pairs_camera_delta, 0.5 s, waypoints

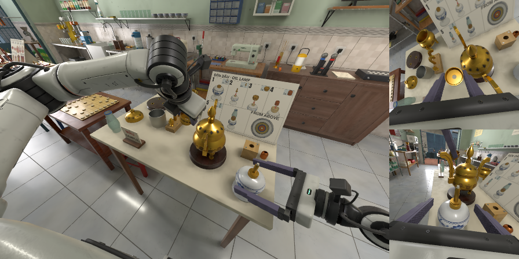R 179 151 432, -70 -14 70, 68 -46 57, 128. L -26 -46 465, 7 25 97, 79 58 -20, 53. Base. Camera 490, 0 -76 -65

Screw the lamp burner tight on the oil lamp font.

R: position x=+1 y=+16 z=+14 rotation rx=+3.8 ry=-2.4 rz=+1.3 grip=-40 | L: position x=+97 y=+15 z=-70 rotation rx=-3.8 ry=+8.6 rz=+11.0 grip=-11 | base forward=+0 left=+0 turn_left=+0.0
